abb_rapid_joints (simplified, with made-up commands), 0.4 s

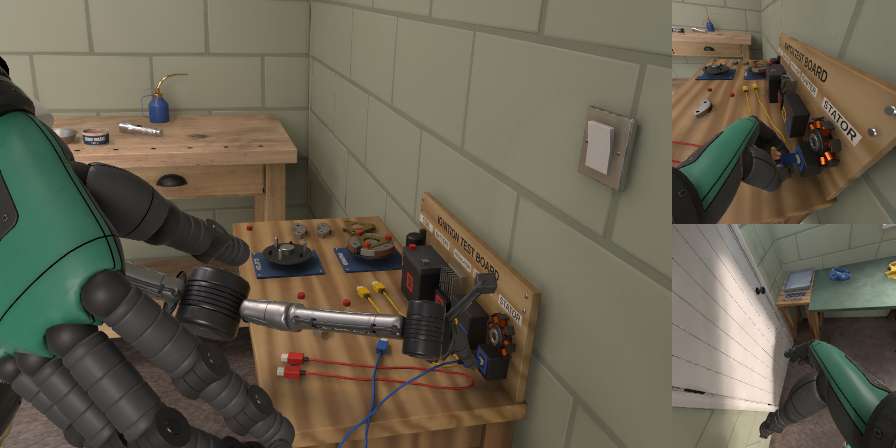R joints 34 123 26 116 -77 86 -46, 438 -320 445, 71 34 -62, 20 -94 -29, 96, tips 15 -12 123, 21 106 124, 4 106 125, -13 107 122, -28 104 102. L joints 72 12 -46 60 -10 -102 138, 724 255 54, 62 20 -76, 26 -96 -3, 4, tips 13 -34 123, 15 -61 125, 6 -46 62, -10 -43 56, -22 -42 51. Torso joints 179. Base. Camera 468 -577 598, 5 93 -36, 100 -4 3
T_ROB_R: MoveAbsJ [33.5,123.3,25.7,116.0,-76.6,85.9,-45.9], v10, fine, tool0;
T_ROB_R: g_MoveTo 96.0;
T_ROB_R: Set_thumb [14.9,-12.0,123.1];
T_ROB_R: Set_index [21.1,105.6,124.2];
T_ROB_R: Set_middle [3.9,106.3,125.3];
T_ROB_R: Set_ring [-12.5,106.7,121.6];
T_ROB_R: Set_little [-28.1,104.4,102.2];
T_ROB_L: MoveAbsJ [71.7,12.5,-46.4,59.8,-9.8,-101.6,137.6], v10, fine, tool0;
T_ROB_L: g_MoveTo 3.7;
T_ROB_L: Set_thumb [13.4,-34.3,123.3];
T_ROB_L: Set_index [15.5,-60.6,125.5];
T_ROB_L: Set_middle [6.4,-45.6,62.0];
T_ROB_L: Set_ring [-10.1,-42.8,55.7];
T_ROB_L: Set_little [-22.0,-41.6,50.8];
Set_torso [178.9];
Set_base [0.0,0.0,0.0];

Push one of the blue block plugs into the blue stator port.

T_ROB_R: MoveAbsJ [33.0,123.5,25.7,115.7,-76.6,85.6,-46.0], v10, fine, tool0;
T_ROB_L: MoveAbsJ [72.3,11.4,-45.9,57.1,-10.7,-99.7,138.2], v30, fine, tool0;
T_ROB_L: g_MoveTo 0.0;
T_ROB_L: Set_thumb [19.5,-59.3,112.3];
T_ROB_L: Set_index [20.6,-31.6,112.2];
T_ROB_L: Set_ring [-10.6,-42.4,56.1];
T_ROB_L: Set_little [-21.4,-41.1,51.2];
Set_base [0.1,-0.1,0.0];
